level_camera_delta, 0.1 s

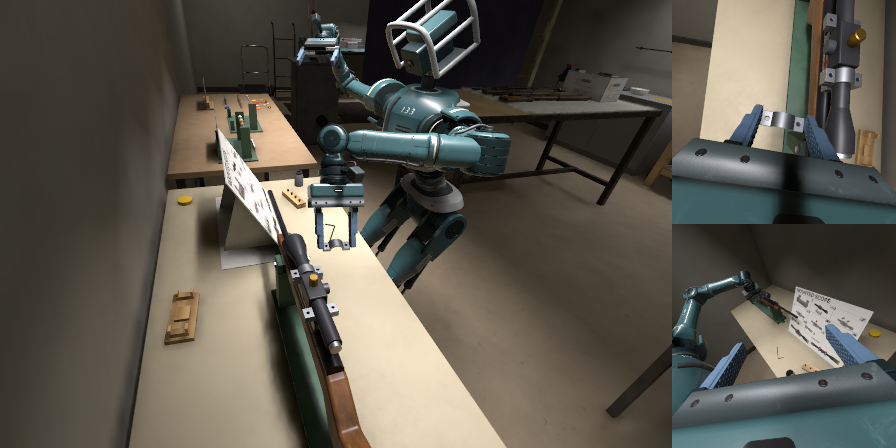R -59 157 1242, -16 36 -92, -97 8 21, 110. L 28 408 550, 8 85 -51, -97 -4 -22, 57. Base. Camera 629, 4 55 83, 100 -7 0

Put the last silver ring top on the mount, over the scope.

R500500500 L493474456496497498490
